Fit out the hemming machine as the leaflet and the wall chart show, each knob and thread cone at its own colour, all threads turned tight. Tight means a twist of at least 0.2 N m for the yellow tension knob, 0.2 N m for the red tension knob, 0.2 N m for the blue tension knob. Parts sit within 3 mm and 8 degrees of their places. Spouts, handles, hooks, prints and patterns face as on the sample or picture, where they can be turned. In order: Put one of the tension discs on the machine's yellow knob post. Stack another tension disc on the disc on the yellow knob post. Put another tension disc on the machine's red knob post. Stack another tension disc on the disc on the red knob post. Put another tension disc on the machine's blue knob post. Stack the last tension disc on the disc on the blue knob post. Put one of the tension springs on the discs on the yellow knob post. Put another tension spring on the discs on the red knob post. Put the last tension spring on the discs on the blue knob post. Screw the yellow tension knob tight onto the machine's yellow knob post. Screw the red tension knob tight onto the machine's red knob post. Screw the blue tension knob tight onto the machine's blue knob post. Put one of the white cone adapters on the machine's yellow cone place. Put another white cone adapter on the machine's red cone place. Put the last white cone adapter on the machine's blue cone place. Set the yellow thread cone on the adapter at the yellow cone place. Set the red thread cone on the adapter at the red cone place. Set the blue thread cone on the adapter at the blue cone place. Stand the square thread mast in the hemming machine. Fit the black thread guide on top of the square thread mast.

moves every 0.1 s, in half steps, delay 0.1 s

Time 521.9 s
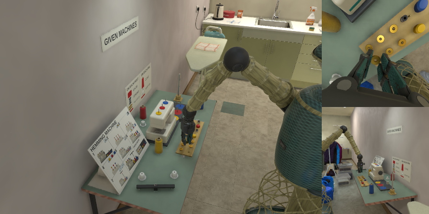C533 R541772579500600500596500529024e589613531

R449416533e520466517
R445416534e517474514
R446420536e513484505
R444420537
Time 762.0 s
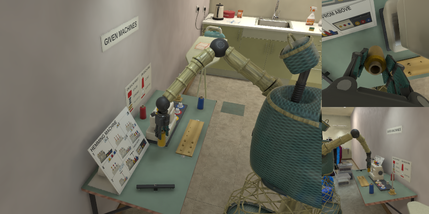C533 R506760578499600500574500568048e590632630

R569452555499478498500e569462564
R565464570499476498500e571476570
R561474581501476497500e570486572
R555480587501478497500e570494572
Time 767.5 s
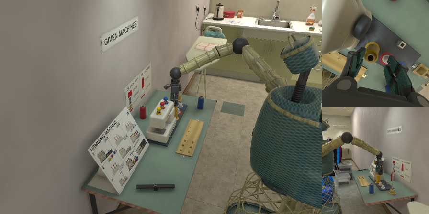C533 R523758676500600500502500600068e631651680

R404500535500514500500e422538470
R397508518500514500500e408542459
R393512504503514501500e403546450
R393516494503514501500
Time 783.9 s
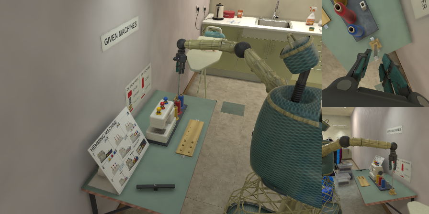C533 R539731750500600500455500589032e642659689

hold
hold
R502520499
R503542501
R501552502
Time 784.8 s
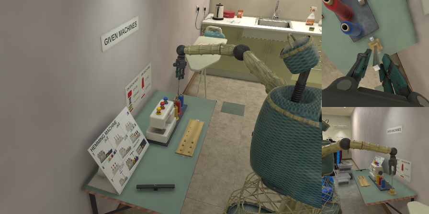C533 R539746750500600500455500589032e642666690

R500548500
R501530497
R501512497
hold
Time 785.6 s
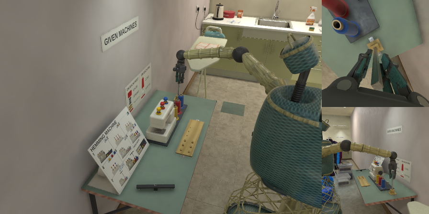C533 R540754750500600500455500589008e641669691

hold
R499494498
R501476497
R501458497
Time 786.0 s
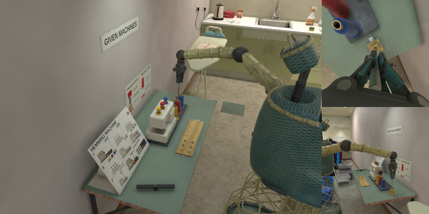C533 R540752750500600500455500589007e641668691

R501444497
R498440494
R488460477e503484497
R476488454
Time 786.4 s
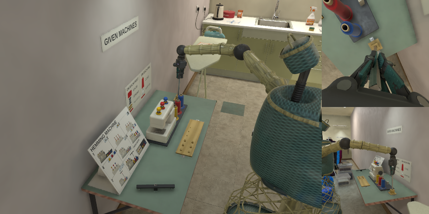C533 R539742748500600500455500589006e642663690

R464502431499500503500
R455498415
R454492407497500503500e487484490
R450488404e484484487
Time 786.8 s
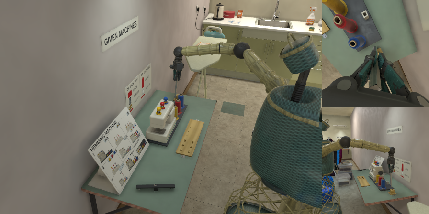C533 R530742731498600499455500589006e640659688

R452488408497500503500e481482486
R452488408e478484485
R454492407497500503500
R454496413
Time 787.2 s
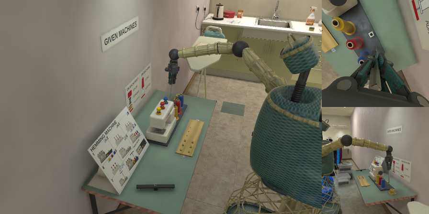C533 R519740711496600498455500589006e636655685

R465500432
R476502454499500503500
R488500477
hold
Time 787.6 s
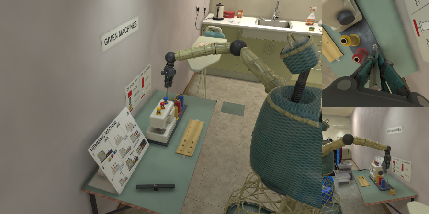C533 R513740701494600498455500589006e632653682

hold
hold
R500508500
R503516501e497510503
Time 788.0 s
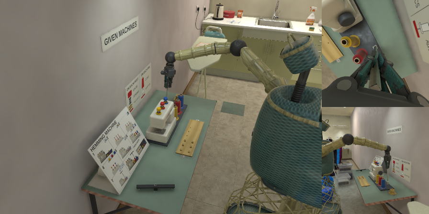C533 R513741701494600497455500589006e632654682

R503514501501500497500e496510502
R504506500504500494500e490504498
R499504498503500492500
R491504495503500492500
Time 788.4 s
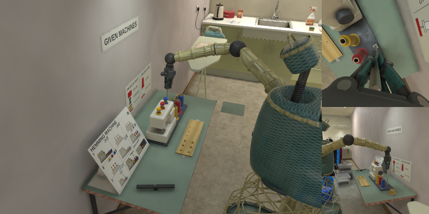C533 R513743701497600499455500589006e630655682

R489508494504500494500
R491510493
R494508496
R497506499500500500500
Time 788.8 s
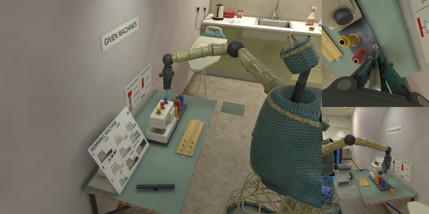C533 R512744700500600501455499589006e626655680

hold
R499506498
R499508498
R499518498
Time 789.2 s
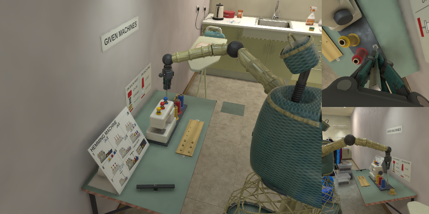C533 R512744700500600501455499589006e626655679

R500532500
R500542500
R498546501
R498546501
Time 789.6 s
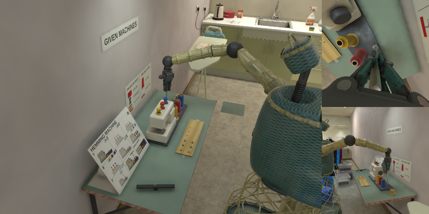C533 R512749700500600501455499589006e625657680

R499542498
R499530498
R502526499
hold
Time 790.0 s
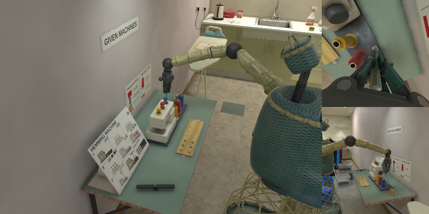C533 R511752700499600501455499589006e625658680

hold
R501514502
R500504500499500498520e503506503
R500502500
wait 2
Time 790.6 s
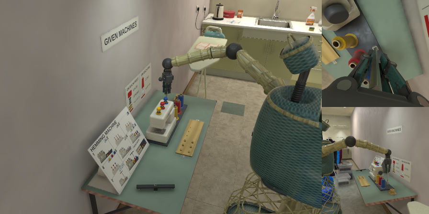C533 R511752700500600500455500589027e625659680

R501492497
R502478499
R500460500
R499438498
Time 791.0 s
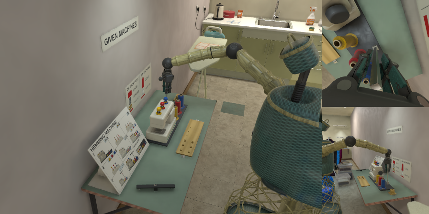C533 R512749700500600500455500589027e626656680

R500424496
R501418497e510470493
R503426497e511476495
R507444491
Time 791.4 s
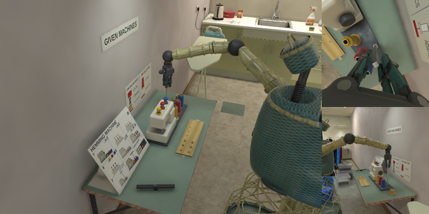C533 R512733700500600501455499589027e628650678

R514464481
R527482462
R540496450
R540506457
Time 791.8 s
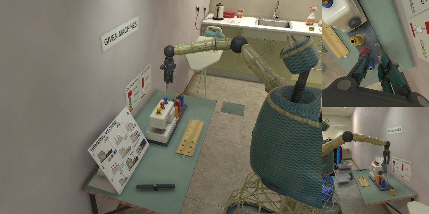C533 R516727694500600501455499589027e635644679

R531514471e530496513
R518512486
hold
hold
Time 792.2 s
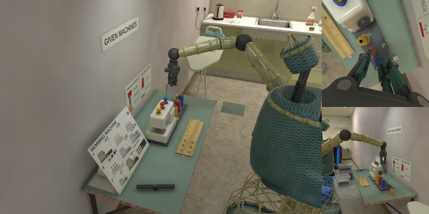C533 R522729689500600501455499589027e639643681

hold
B500500501
R499500498 B500500510
B500500527
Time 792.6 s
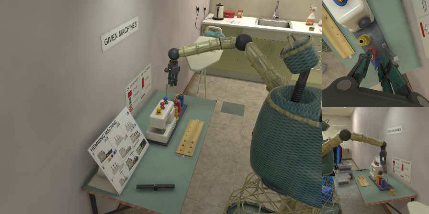C533 R521728688500600500455500589027e637643680

R495500493 B500500544
B500500555
B500500559
R499498498 B500500555
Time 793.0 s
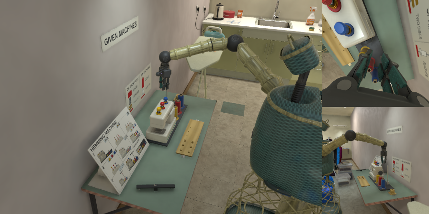C533 R498729665500600500443500582027e612643672

B500500543
B500500526
R505498502
R507498506
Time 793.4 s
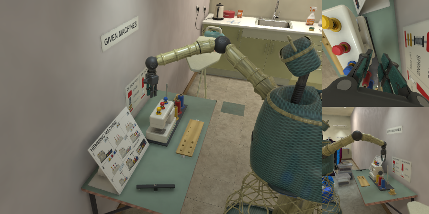C533 R483729644500600501435500576027e598643666

hold
hold
hold
hold
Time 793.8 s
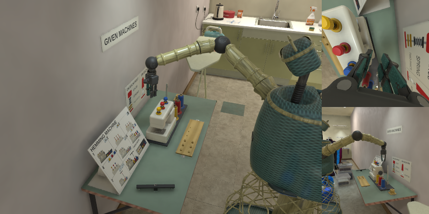C533 R483729645500600500435500576027e599643666

hold
hold
hold
hold
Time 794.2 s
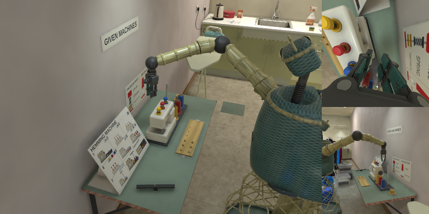C533 R484729645500600500435500576027e599643666

R497502477500502500500
R493506453500506500500
R487510425500510500500
R484510407500512500500e465492465
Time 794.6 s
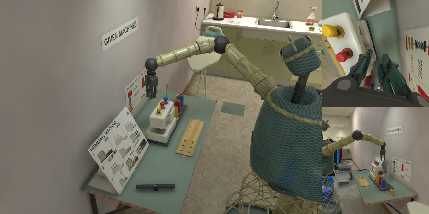C533 R482730636500600500438500578027e596641663

R485512398500512500500e461494460
R486516395500512500500e459492455
R485516393500514500500e459490450
R489516394500514500500e459490450
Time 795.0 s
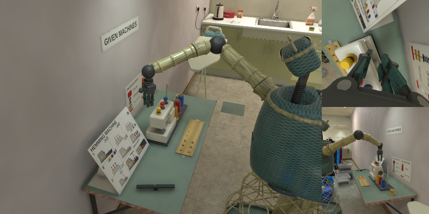C533 R479733614500600501446499584027e587640653

R494518394498514501500e462490451
R496522395498512501514e464492450
R502528397500512500500e465496450
R507532399500514500500e465498450
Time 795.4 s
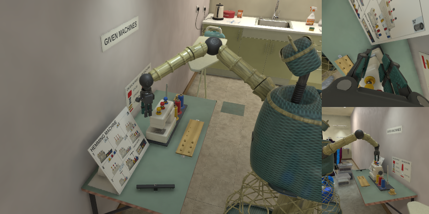C533 R478738591500600501454499589041e578638641

R512538401498514501500e468498451
R516540404498512501500e470498450
R520544404500512500500e470502450
R521546406500514500500
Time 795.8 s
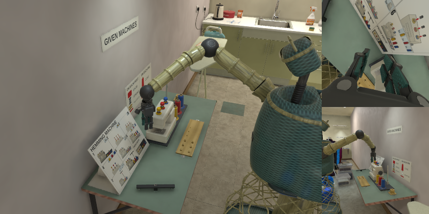C533 R481747570500600501464499593041e571637630

R523548407498514501500
R526548408498514501500e470506445
R524548409500512500500e469510444
R523550407500512500500
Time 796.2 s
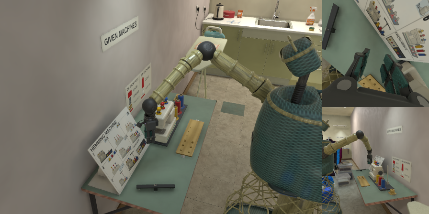C533 R486758550500600501473499596041e565639617

R523550405498514501500
R523548407498514501500e471514432
R522548408500512500500e471520432
R520548409500512500500
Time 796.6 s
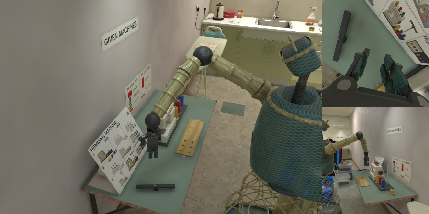C533 R491768530500600501483499599041e558641601

R518546405498514501500
R518544405498514501500
R517544408500510500500e478528424
R515540413500508500500
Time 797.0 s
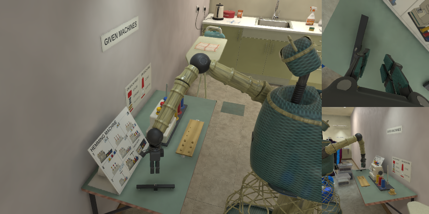C533 R494778509500600501493499600041e553646584

R511532430498506501500
R509522450
R503508477
R501502493
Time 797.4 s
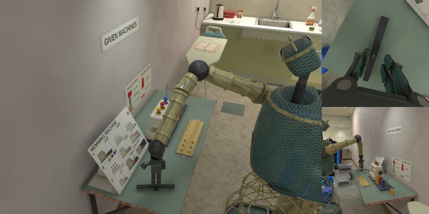C533 R496783498500600500495500600041e551650574

hold
hold
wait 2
R499500503
hold
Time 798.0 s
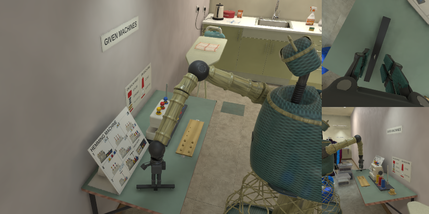C533 R496783498500600500495500600041e551650574

hold
hold
R498508496
R497518493
R498532494501500497500e491528493
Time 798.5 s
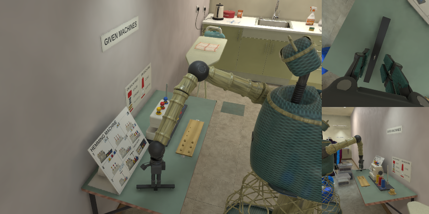C533 R496785498500600500495500600041e550651573

R501542497e489534494
R500546500500500500500e490532491
R500542500e492526491
R502530499e494518492
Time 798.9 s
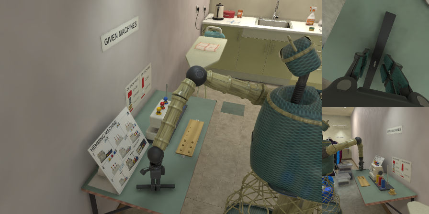C533 R496795497501600500495500600041e548658572

R500514500e497510497
R500504500
hold
R500500500500500500460
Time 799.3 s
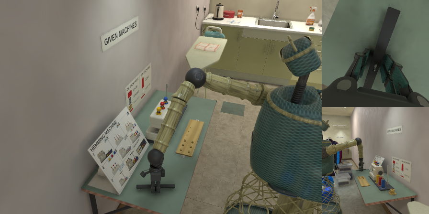C533 R496797497500600500495500600041e548659571

hold
hold
hold
R500496500
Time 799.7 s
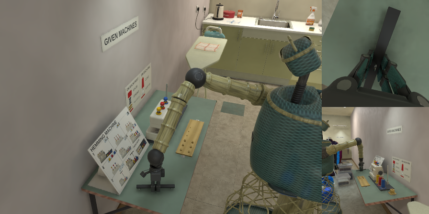C533 R496797497501600500495500600021e548659571

R501478502500502500500
R501458506500504500500
R499444529500510500500
R496438552500518500500e518452547
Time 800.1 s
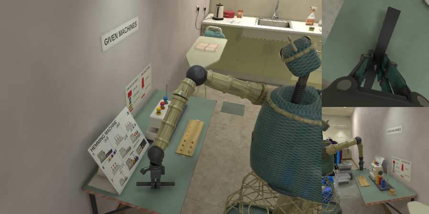C533 R496789500500600500499500600021e550653574

R493432570500522500500
R493428581499524498500
R493424586499526498500
R493428586502526499500e534446564
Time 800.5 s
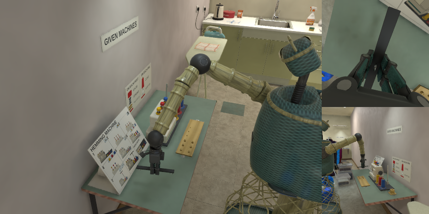C533 R494774517500600499517501599021e556640587

R494430587502528499500e536448563
R494432587500528500500e539450561
R497432588500526500500e541454561
R497434588502526499500e542458558
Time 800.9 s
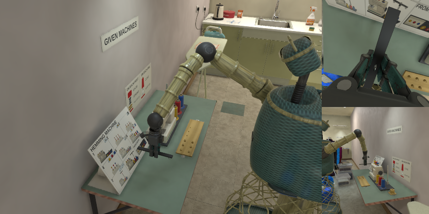C533 R493759536500600499537501593021e565629601

R496434591502526499500
R496438591499526498500
R498440592499526498500e545466555
R500442596502526499500e547470554
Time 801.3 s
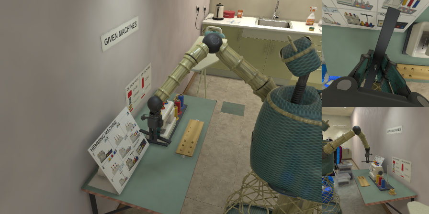C533 R492745556500600499554501584021e575621614

R500444596502526499500e546472552
R500446596502526499500e546474548
R499448598500526500500e546476546
R500452602500526500500e546480546
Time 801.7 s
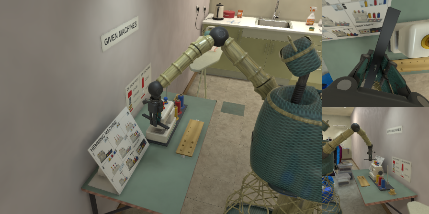C533 R492734577500600499570500572021e585615625

R503456603502528499500e545482544
R505462602502528499500e541488541
R503462603502526499500e541490541
R504466607502526499500e539492540
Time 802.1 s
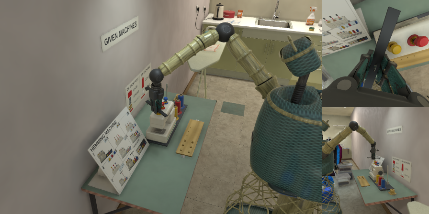C533 R493725600500600500583500556021e595612635

R506472606500526500500e538494538
R507476608500526500500e535498537
R507480608502526499500e533502536
R509484607502526499500e530504535
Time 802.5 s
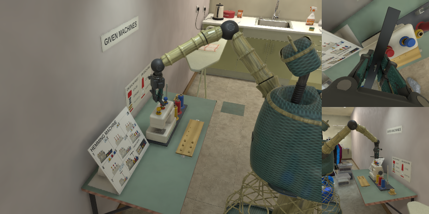C533 R495720624501600499592500538021e603612644

R510488609503526501500e529506533
R510492611501526502500e527508532
R512498610500526500500e522512532
R513502607502526499500e518514532
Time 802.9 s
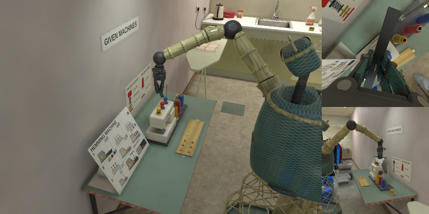C533 R497718648500600499598500519021e609614651

R513504607502526499500e515516530
R512506610500528500500e515520530
R513512607500526500500e511524530
R515516607502526499500e508526529
